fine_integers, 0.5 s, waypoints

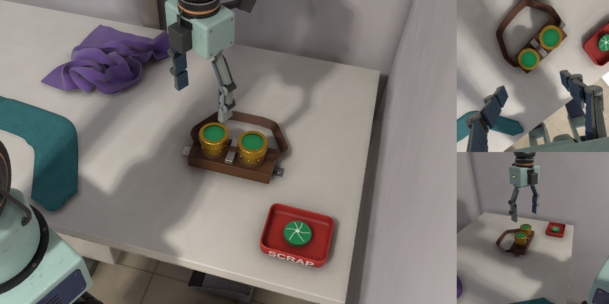R 442 -2 196, 0 0 -100, -9 -100 0, 100. Base. Camera -31 -460 816, 50 42 -76, 65 -76 1
44169,-173,19607,-31371,1353,67,10022,0,0,0

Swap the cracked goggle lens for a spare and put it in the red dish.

done
